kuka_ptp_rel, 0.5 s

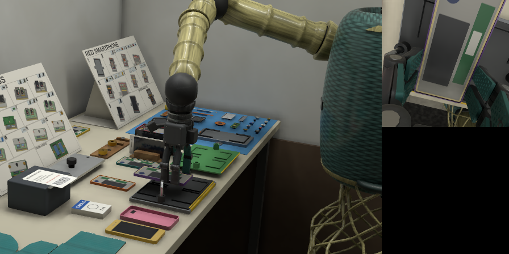R joints 107 -4 69 95 106 67 -74, 583 295 871, 0 0 -100, -22 -98 0, 70. Torso joints 594. Base. Camera 372 1863 1494, 11 -95 -30, -99 -13 7

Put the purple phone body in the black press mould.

PTP_REL {A1 -0.65, A2 -2.31, A3 -0.20, A4 -0.26, A5 -0.65, A6 -0.70, A7 2.19}
GRIP(63.9)
